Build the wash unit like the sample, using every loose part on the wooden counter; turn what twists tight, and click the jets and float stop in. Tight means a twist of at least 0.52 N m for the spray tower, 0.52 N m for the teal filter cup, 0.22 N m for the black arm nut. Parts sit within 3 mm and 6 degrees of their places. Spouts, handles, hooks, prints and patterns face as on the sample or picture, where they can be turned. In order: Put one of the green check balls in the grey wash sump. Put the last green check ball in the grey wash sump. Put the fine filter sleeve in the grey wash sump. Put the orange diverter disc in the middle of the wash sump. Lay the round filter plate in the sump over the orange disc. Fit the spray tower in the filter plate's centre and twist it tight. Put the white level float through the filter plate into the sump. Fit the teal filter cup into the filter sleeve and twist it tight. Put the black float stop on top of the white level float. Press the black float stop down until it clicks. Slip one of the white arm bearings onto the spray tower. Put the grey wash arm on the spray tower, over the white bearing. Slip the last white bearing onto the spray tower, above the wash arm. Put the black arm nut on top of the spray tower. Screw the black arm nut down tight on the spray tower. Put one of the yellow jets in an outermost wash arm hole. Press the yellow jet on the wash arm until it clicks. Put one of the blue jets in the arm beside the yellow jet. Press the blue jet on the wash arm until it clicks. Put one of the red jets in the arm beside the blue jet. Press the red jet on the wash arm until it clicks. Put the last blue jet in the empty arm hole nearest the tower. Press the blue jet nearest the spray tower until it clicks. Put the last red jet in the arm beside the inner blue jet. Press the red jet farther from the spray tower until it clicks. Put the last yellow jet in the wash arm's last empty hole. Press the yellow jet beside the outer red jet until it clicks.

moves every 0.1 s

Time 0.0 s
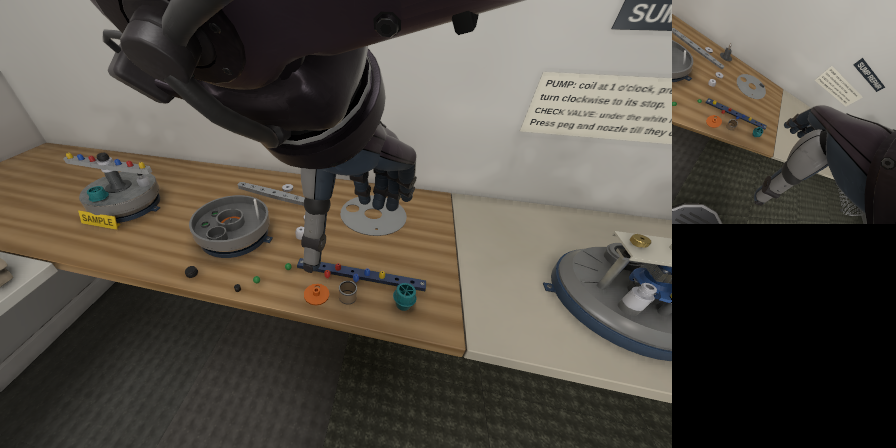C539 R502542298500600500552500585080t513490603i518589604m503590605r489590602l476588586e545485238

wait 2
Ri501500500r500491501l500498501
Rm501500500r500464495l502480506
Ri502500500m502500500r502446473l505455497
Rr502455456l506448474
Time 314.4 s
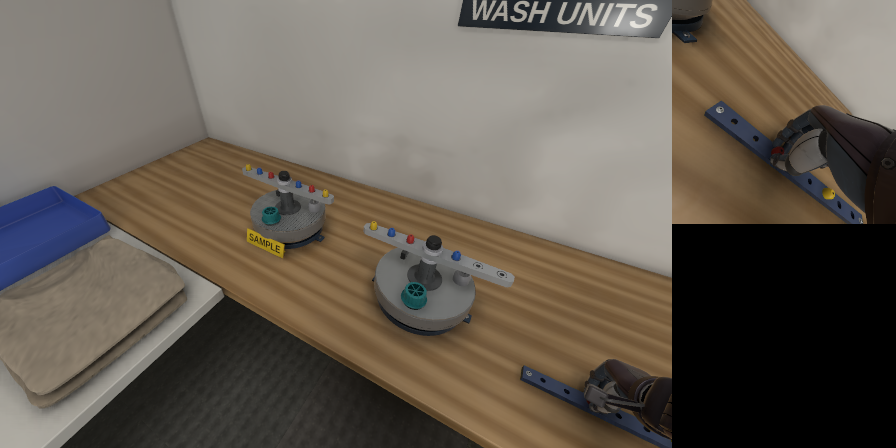C539 R603630295500600500552500585006t513529604i520548605m505548605r492534553l483533547e614555219

Rr500500498
Rr500500498l500500498
hold
Rr500500498l500501498
hold
R499498500r500500498l500501498
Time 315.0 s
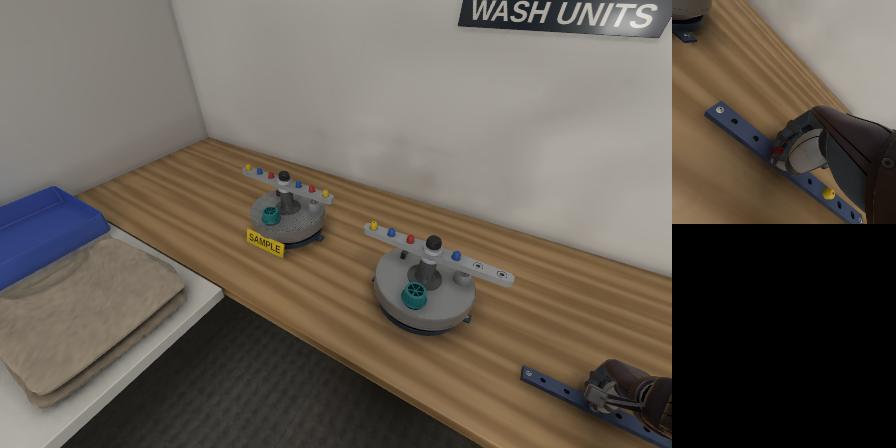C539 R603630295500600500552500585006t513529604i521548605m505548605r492534549l482534544e614555219

R498488500
R497475501
R494463506r499501499l500501499e499479499
R489456511e497475505
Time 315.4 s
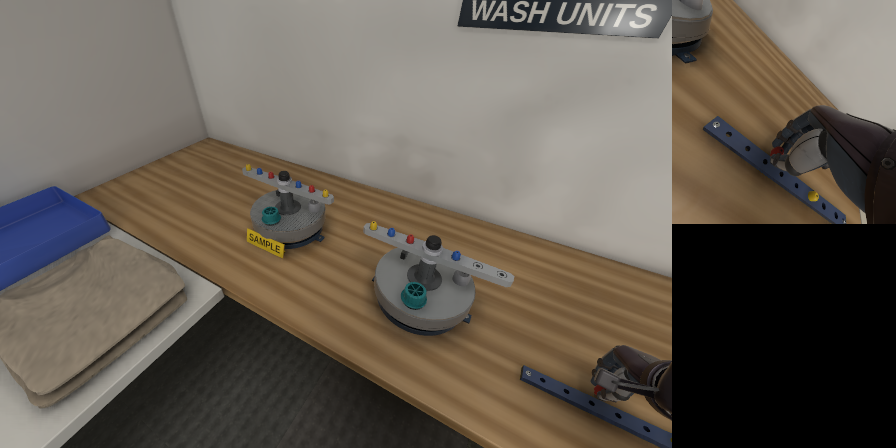C539 R601619297500600500552500585006t513529604i521548605m505548605r492534548l482535543e613551218

R482456518e495474514
R476460524
R472465530t500512496r500501499
R469470532
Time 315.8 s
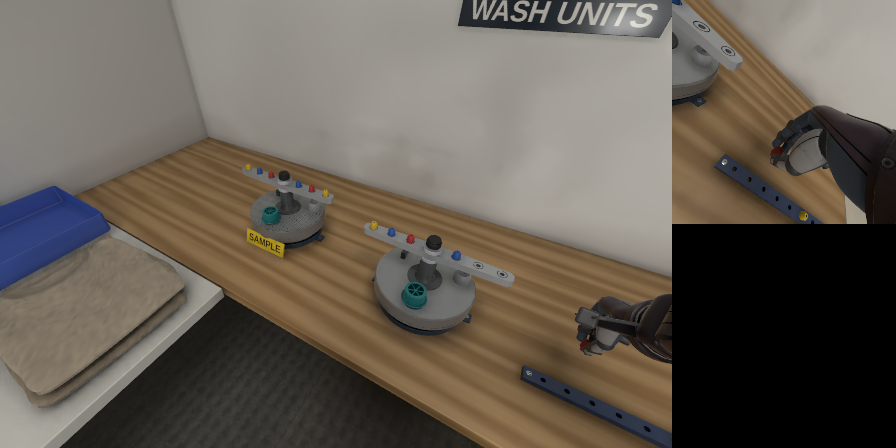C539 R592603307500600500552500585006t513529604i521548605m505548605r491535547l482535543e611541227

R468473534
R467475534e481482538
R467475534
R467475534
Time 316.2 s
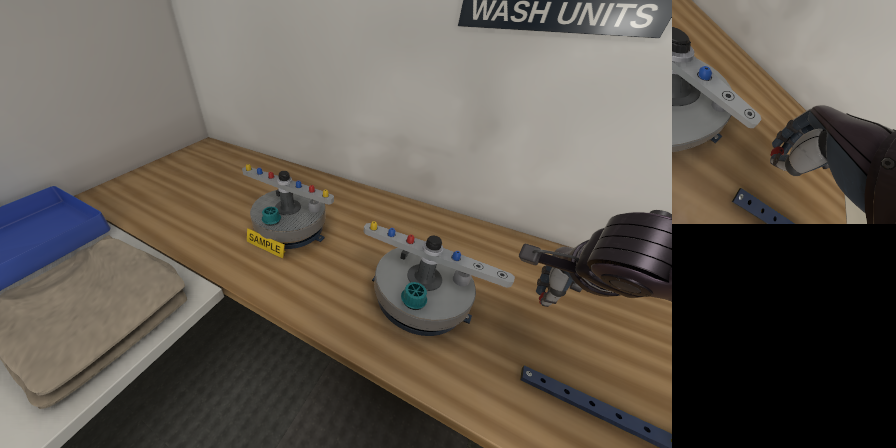C539 R579593321500600500552500585006t513529604i521548605m505548605r491536547l482535542e603534242

R466477535
R466479535
R467488534e470493534
R470499530
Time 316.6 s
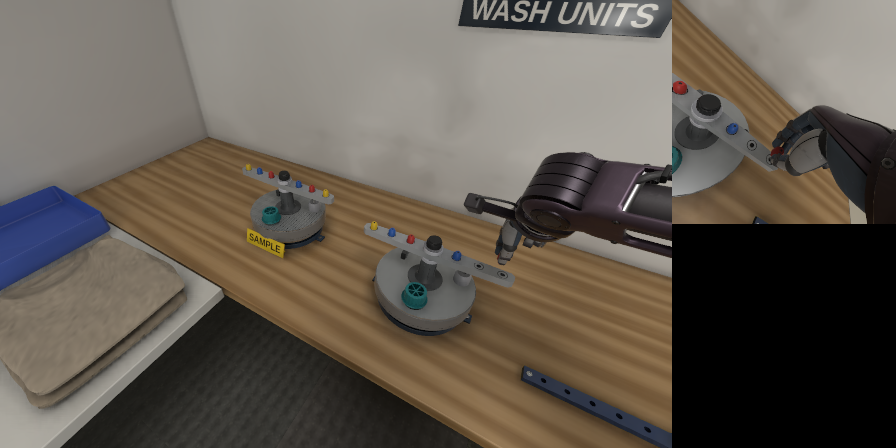C539 R567587335500600500552500585006t513529604i521548605m505548605r491536547l482535542e592531256

R480511519
R492517507i498493497m499492496r500501500
R499514500i498494497m499493496
hold
